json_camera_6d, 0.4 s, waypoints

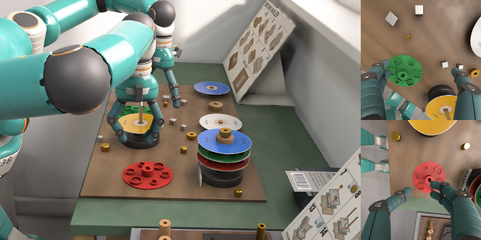R -98 35 986, -6 90 43, 98 -3 20, 37, tips 0 -28 145, 12 27 147, -12 27 147. L -63 -71 1296, -6 91 42, 70 33 -63, 126, tips 0 73 146, 12 -71 147, -12 -72 147. Base. Camera 567, 5 -90 -43
{"right": {"position": [-0.098, 0.035, 0.986], "rotation": [-0.197, -0.430, 0.881, 0.979, -0.032, 0.204], "gripper": 0.037, "thumb": [0.000, -0.028, 0.145], "index": [0.012, 0.027, 0.147], "middle": [-0.012, 0.027, 0.147]}, "left": {"position": [-0.063, -0.071, 1.296], "rotation": [0.707, -0.257, 0.659, 0.705, 0.334, -0.626], "gripper": 0.126, "thumb": [0.000, 0.073, 0.146], "index": [0.012, -0.071, 0.147], "middle": [-0.012, -0.072, 0.147]}, "base": [0.000, 0.000, 0.000]}

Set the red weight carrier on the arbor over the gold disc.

{"right": {"position": [-0.073, 0.077, 1.005], "rotation": [0.075, -0.422, 0.903, 0.996, 0.080, -0.045], "gripper": 0.037, "thumb": [0.000, -0.028, 0.146], "index": [0.012, 0.026, 0.147], "middle": [-0.012, 0.026, 0.147]}, "left": {"position": [-0.048, -0.085, 1.361], "rotation": [0.653, -0.296, 0.697, 0.756, 0.314, -0.575], "gripper": 0.126, "thumb": [0.000, 0.072, 0.146], "index": [0.012, -0.070, 0.147], "middle": [-0.012, -0.072, 0.147]}, "base": [0.000, 0.000, 0.000]}
